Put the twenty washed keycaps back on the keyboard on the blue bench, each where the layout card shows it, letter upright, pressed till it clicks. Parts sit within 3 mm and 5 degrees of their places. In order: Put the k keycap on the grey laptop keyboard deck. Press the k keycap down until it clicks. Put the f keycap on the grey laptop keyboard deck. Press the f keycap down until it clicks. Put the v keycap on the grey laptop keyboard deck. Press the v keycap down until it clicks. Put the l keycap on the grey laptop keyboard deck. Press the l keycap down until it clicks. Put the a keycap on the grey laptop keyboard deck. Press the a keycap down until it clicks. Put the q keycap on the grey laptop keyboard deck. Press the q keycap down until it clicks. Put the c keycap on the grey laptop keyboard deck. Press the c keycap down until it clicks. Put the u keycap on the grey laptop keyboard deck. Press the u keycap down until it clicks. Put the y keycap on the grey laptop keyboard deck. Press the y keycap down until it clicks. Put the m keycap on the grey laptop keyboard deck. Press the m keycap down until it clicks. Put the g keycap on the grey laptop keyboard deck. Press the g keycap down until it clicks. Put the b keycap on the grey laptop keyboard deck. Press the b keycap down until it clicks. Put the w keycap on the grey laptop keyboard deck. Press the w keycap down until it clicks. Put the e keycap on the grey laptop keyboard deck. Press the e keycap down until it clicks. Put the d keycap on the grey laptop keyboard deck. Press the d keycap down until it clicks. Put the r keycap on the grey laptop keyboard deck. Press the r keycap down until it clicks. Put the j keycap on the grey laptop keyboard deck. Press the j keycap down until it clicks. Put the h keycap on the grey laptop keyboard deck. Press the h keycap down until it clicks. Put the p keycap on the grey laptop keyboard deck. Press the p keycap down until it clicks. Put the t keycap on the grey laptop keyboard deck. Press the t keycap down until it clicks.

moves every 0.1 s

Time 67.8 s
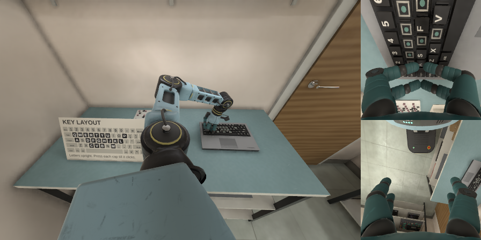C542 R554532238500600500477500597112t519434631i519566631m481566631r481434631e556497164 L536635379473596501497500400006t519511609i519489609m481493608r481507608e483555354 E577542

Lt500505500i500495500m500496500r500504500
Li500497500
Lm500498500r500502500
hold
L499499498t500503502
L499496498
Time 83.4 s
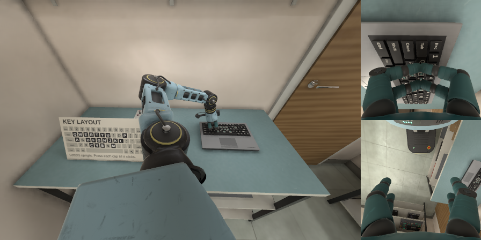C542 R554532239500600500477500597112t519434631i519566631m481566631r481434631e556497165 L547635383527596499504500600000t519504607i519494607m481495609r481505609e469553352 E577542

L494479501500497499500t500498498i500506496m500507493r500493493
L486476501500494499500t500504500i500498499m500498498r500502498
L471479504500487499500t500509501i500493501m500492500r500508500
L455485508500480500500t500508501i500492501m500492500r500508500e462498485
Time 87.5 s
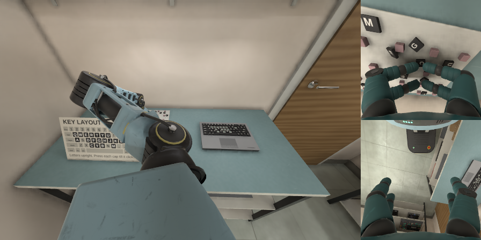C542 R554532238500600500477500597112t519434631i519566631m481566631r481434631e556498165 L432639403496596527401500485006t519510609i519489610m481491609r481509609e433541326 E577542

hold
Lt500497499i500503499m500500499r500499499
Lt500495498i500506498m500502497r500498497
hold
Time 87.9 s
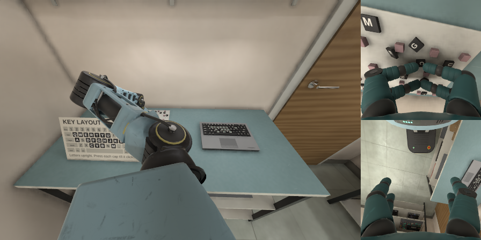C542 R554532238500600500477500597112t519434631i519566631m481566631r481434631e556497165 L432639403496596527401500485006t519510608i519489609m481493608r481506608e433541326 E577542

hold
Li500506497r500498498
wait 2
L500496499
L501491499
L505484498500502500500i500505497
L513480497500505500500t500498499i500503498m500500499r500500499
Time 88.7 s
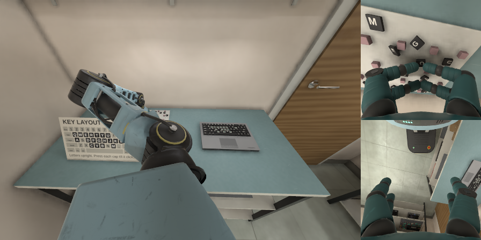C542 R554532238500600500477500597112t519434631i519566631m481566631r481434631e557497164 L433637402496596527401500486006t519511609i519489609m481493608r481506608e433539325 E577542

L529477494500512500500m500499500e499485493
L546477491500518500500m500501500e500484493
L563479487500524499500
L574483484500529499500t500497499i500504497m500502499r500498499
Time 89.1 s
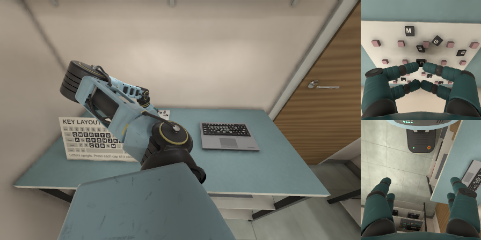C542 R554532238500600500477500597112t519434631i519566631m481566631r481434631e557497165 L447629400501596528400500504006t519511609i519489609m481493608r481507608e433533323 E577542

L581489482500532499500i500505497e507492506
L584495481500533500500t500497498i500505496m500502498r500497498e510497512
L584498481500533500500i500506496e512502517
L584500480500533499500t500496497e516504521
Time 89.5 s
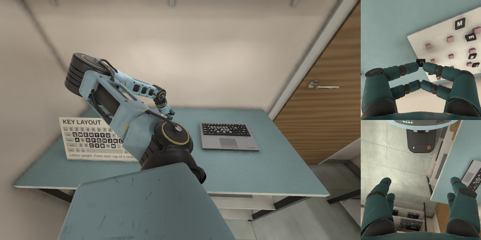C542 R554532238500600500477500597112t519434631i519566631m481566631r481434631e556497165 L475627394510596525409499542006t519511609i519489609m481494607r481506607e437530326 E577542

L583500479499533499500m500502499e517509523
L582500478499533499500e521513526
L582499478500533499500e523516527
L581499478500533499500t500497498i500505496r500498499e528518529
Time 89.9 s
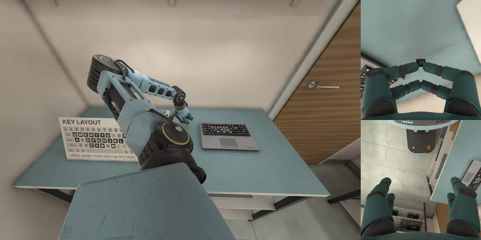C542 R554532238500600500477500597112t519434631i519566631m481566631r481434631e556497165 L501627388519596519429499571006t519510609i519489609m481493607r481506607e444534335 E577542

L581498478500533499500m500501499e533521530
L580499478500532499500t500498499i500503498m500500501r500500501e536523529
L579499478500532499500
L577499478500532499500
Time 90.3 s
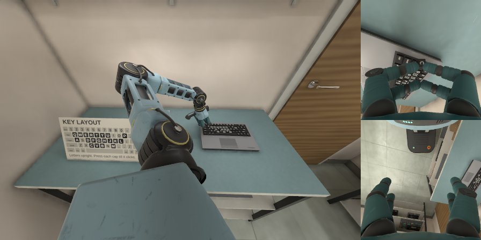C542 R554532238500600500477500597112t519434631i519566631m481566631r481434631e556497164 L533627380525596509467500594006t519511609i519489609m481493608r481507608e456542346 E577542

L570502479500529499500m500501499r500499499
L560506481500525499500i500504497
L543509486501518499500t500497498m500502498r500498498
L526510491501511499500i500505497
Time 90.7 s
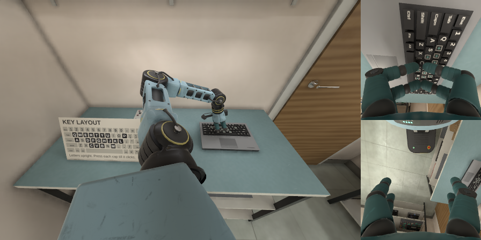C542 R554532238500600500477500597112t519434631i519566631m481566631r481434631e556497164 L555629374527596500499501600005t519510609i519489609m481493608r481507608e471550352 E577542

L512510495501506499500m500503498r500497498
L504508497m500502499r500498499
L500505499t500498499i500503498m500501500r500499500
hold
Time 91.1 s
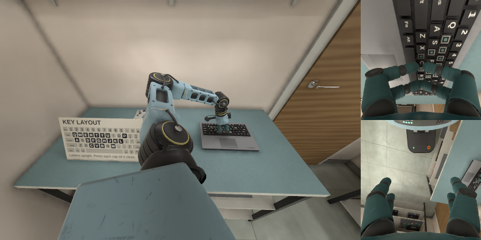C542 R553532238500600500477500597112t519434631i519566631m481566631r481434631e556497164 L559632373528596499504500600006t519510609i519489609m481493608r481506608e475552353 E577542

hold
hold
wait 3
L498499499
hold
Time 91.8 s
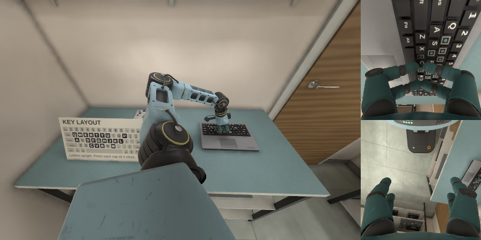C542 R554532238500600500477500597112t519434631i519566631m481566631r481434631e556497164 L559632373528596499504500600006t519511609i519489609m481493608r481507608e475552353 E577542

hold
hold
L499502499t500497498i500504497
L499505499t500496497i500506496m500503497r500497497
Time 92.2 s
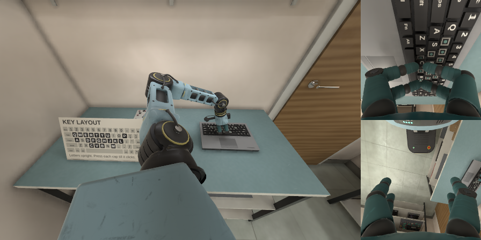C542 R554532238500600500477500597112t519434631i519566631m481566631r481434631e556497164 L558633373528596499504500600006t519510609i519489609m481493608r481507608e475552353 E577542

L499507499
L499506499t500497498i500505497m500503498r500497498
Lt500499499i500502499m500501500r500499500
Lt500501500i500499500m500498501r500502501
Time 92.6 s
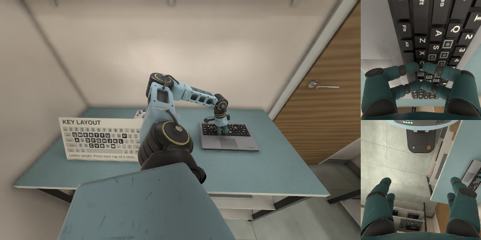C542 R554532238500600500477500597112t519434631i519566631m481566631r481434631e556497164 L558635373528596499504500600006t519511609i519489609m481493608r481506608e475552353 E577542

L499499499t500504500i500496500m500496501r500504501
Lt500504500m500496500r500504500
Li500496500
Lt500501500m500498500r500502500
Li500497501
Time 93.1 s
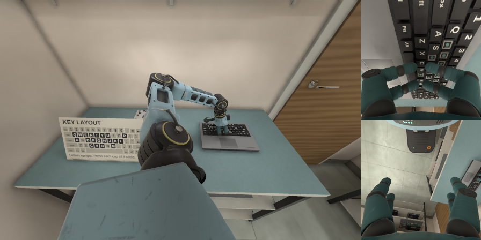C542 R554532238500600500477500597112t519434631i519566631m481566631r481434631e556497164 L558635373528596499504500600013t519514609i519486608m481489608r481511608e475552353 E577542

hold
L499496499i500497501
L500494499t500495500i500503501m500504501r500496501
L501494499
L502496498t500495500i500505500m500504501r500496501
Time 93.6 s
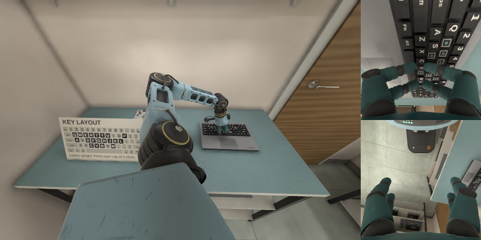C542 R554532238500600500477500597112t519434631i519566631m481566631r481434631e556497164 L558634373528596499504500600009t519511609i519486609m481491609r481509609e475552353 E577542

Lt500495500i500505500m500505500r500495500
L501500499t500495500i500505500
Lt500495500i500505500
L499501499t500497500i500505500
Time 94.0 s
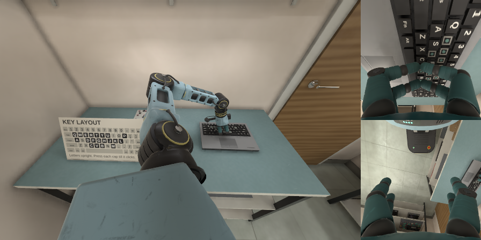C542 R554532238500600500477500597112t519434631i519566631m481566631r481434631e556497164 L559634373528596499504500600000t519506609i519492609m481493610r481506610e475552353 E577542

L499503499t500499498i500502498m500504497r500496497
L499504499t500498498i500503497m500505497r500495497
L499507499
L499508499
